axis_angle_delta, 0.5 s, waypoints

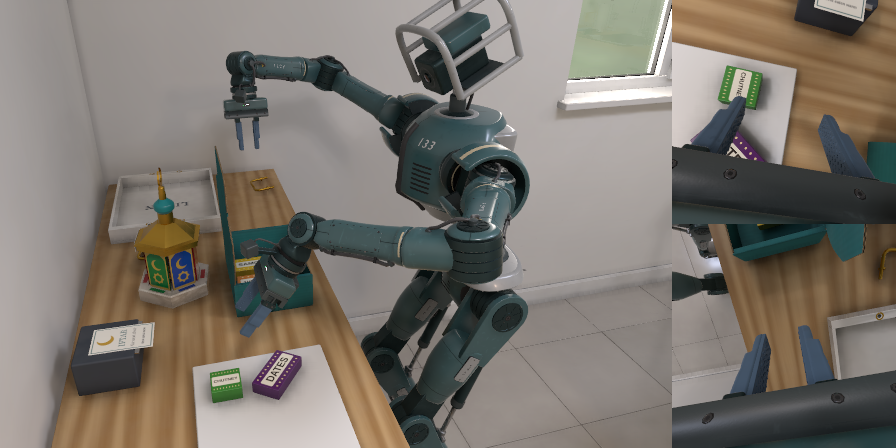R 496 -257 271, -1 19 -98, 100 7 0, 30. L 556 304 125, 61 3 -79, 4 -100 -1, 74. Base. Camera 571 1170 754, -19 -87 -45, -98 21 0

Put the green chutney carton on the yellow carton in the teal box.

right position: 0.0 0.0 0.0
left position: 4.9 6.2 -4.2; rotation: 0.17 -0.97 -0.16 2.3
